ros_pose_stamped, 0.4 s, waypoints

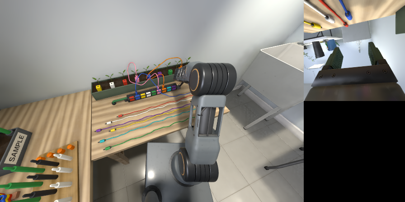R 569 -150 107, 27 -82 -50, 95 30 0, 70. Base. Head 1 53. Camera 14 168 603, 60 1 -80, 2 -100 0
pose: {position: {x: 0.5693, y: -0.1504, z: 0.1066}, orientation: {x: 0.511, y: 0.699, z: -0.294, w: 0.405}}
gripper: {position: 0.0700}
base: {forward: 0.0000, left: 0.0000, turn_left: 0.000}
head: {pan: 0.017, tilt: 0.924}

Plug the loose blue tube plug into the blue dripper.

pose: {position: {x: 0.5760, y: -0.1768, z: 0.0569}, orientation: {x: 0.490, y: 0.714, z: -0.282, w: 0.413}}
gripper: {position: 0.0257}
